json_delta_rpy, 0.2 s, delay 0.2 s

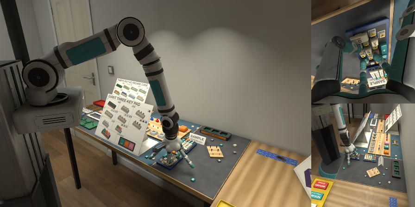R 568 -15 36, 12 15 -98, 60 78 19, 43, tips 0 -20 138, 111 -36 131, 20 29 146, -20 28 146, -112 -36 130. Base. Camera 255 -787 644, 26 90 -34, 96 -29 -2

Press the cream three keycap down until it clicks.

{"arm": {"position": {"x": 7.1, "y": 5.3, "z": 13.5}, "grip": 0.44, "thumb": {"thumb_x": 0.0, "thumb_y": -4.7, "thumb_z": 0.5}}}
